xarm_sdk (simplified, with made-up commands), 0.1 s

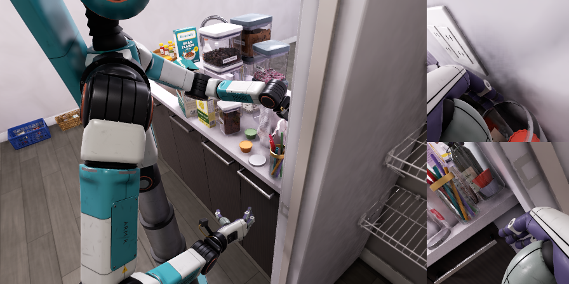R 264 -76 915, 30 90 -31, 95 -32 0, 93, tips 15 -10 122, 21 103 119, 4 105 123, -13 105 119, -28 102 98. L 545 -53 1104, -5 -24 -97, -98 20 0, 62, tips 15 -9 123, 24 -86 123, 6 -86 123, -8 -28 65, -17 -31 56. Camera 73 -610 1650, 21 78 -59, 94 -32 -9
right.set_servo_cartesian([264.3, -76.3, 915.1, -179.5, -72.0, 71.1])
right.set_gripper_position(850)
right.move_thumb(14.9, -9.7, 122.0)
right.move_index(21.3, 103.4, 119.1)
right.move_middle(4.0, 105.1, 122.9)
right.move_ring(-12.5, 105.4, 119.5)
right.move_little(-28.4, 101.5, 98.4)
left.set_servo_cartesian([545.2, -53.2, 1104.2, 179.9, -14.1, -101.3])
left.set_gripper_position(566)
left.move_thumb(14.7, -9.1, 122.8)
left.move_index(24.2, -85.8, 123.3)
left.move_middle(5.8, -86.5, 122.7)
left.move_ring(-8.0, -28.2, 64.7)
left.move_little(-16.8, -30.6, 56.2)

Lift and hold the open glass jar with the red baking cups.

right.set_servo_cartesian([263.9, -76.3, 915.1, -179.5, -72.0, 71.2])
left.set_servo_cartesian([544.9, -53.2, 1105.4, 180.0, -14.1, -101.4])
left.set_gripper_position(430)
left.move_thumb(18.4, -53.2, 109.1)
left.move_index(21.8, -63.6, 122.3)
left.move_middle(5.8, -62.0, 117.5)
left.move_ring(-8.1, -28.3, 62.9)
left.move_little(-16.3, -30.5, 56.8)
